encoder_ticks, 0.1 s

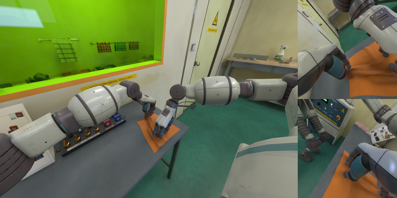R joints 99 94 -79 124 120 -61 -72, 461 -379 29, 1 2 -100, 0 100 2, 21, tips 22 37 153, 30 79 155, 6 79 155. L joints 113 -4 -85 80 83 -57 -7, 620 -409 61, 0 0 -100, 0 100 0, 0, tips 21 -49 152, 30 -67 154, 6 -66 153. Torso joints 335. Base. Head -42 32. Camera 230 -60 507, 63 -57 -53, -67 -74 0
3176,3118,1148,3464,3416,1352,1229,21,22,37,153,30,79,155,6,79,155,3335,2001,1085,2963,2993,1397,1964,0,21,-49,152,30,-67,154,6,-66,153,335,0,0,2048,1570,2411

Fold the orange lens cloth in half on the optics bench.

3172,3117,1145,3462,3413,1357,1226,21,21,37,153,30,79,155,6,78,155,3335,2001,1085,2963,2993,1397,1964,0,22,-55,150,30,-63,153,6,-65,153,335,0,0,2048,1570,2411
